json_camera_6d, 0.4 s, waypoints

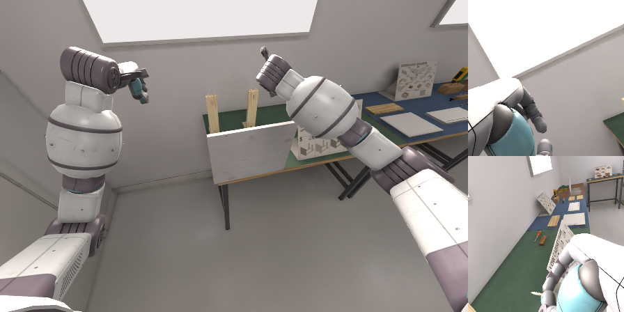R 194 -271 737, -15 4 99, 98 -16 16, 0, tips 24 49 134, 27 67 137, 8 54 84. L -334 -231 631, 2 32 95, 31 90 -31, 3, tips 24 -41 133, 26 -76 135, 8 -54 93. Base. Head 2 46. Camera 1537, 0 -70 -72
{"right": {"position": [0.194, -0.271, 0.737], "rotation": [-0.160, -0.987, 0.016, 0.975, -0.156, 0.158], "gripper": 0.000, "thumb": [0.024, 0.049, 0.134], "index": [0.027, 0.067, 0.137], "middle": [0.008, 0.054, 0.084]}, "left": {"position": [-0.334, -0.231, 0.631], "rotation": [0.951, -0.298, 0.082, 0.309, 0.898, -0.314], "gripper": 0.003, "thumb": [0.024, -0.041, 0.133], "index": [0.026, -0.076, 0.135], "middle": [0.008, -0.054, 0.093]}, "base": [0.000, 0.000, 0.000], "head": [0.036, 0.802]}

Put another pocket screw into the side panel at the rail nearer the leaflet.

{"right": {"position": [0.195, -0.271, 0.738], "rotation": [-0.160, -0.987, 0.017, 0.975, -0.155, 0.159], "gripper": 0.000, "thumb": [0.025, 0.052, 0.132], "index": [0.028, 0.064, 0.135], "middle": [0.008, 0.054, 0.084]}, "left": {"position": [-0.333, -0.232, 0.632], "rotation": [0.951, -0.298, 0.082, 0.309, 0.898, -0.314], "gripper": 0.004, "thumb": [0.024, -0.041, 0.133], "index": [0.027, -0.076, 0.136], "middle": [0.008, -0.054, 0.093]}, "base": [-0.002, 0.007, 0.000], "head": [0.037, 0.802]}
